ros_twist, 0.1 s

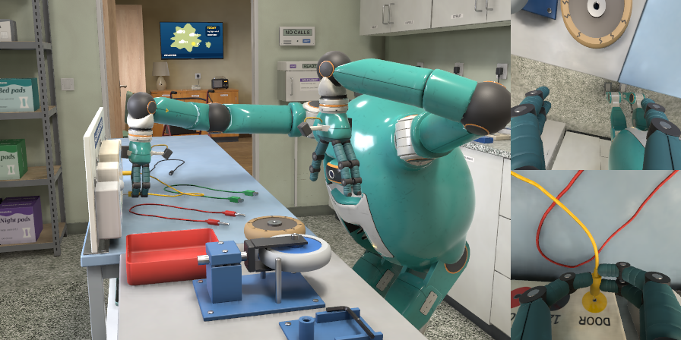R 684 -139 911, 10 0 -100, 7 100 0, 5, tips 0 -12 128, 12 10 129, -12 11 130. L 362 278 1004, 0 0 -100, 0 -100 0, 126, tips 0 75 145, 12 -74 147, -12 -74 147. Base. Camera 979 1224 1260, -41 -89 -20, -91 42 -1

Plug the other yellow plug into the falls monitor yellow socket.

right_twist: {linear: {x: 0.024, y: -0.006, z: -0.002}, angular: {x: 0.00, y: 0.00, z: 0.00}}
right_gripper: {position: 0.000}
right_thumb: {thumb_x: 0.000, thumb_y: 0.000, thumb_z: 0.000}
right_index: {index_x: 0.000, index_y: 0.000, index_z: 0.000}
right_middle: {middle_x: 0.000, middle_y: 0.000, middle_z: 0.000}
left_twist: {linear: {x: 0.000, y: 0.000, z: 0.000}, angular: {x: 0.00, y: 0.00, z: 0.00}}
left_gripper: {position: 0.126}
left_thumb: {thumb_x: 0.000, thumb_y: 0.000, thumb_z: 0.000}
left_index: {index_x: 0.000, index_y: 0.000, index_z: 0.000}
left_middle: {middle_x: 0.000, middle_y: 0.000, middle_z: 0.000}
cmd_vel: {linear: {x: 0.000, y: 0.000}, angular: {z: 0.00}}
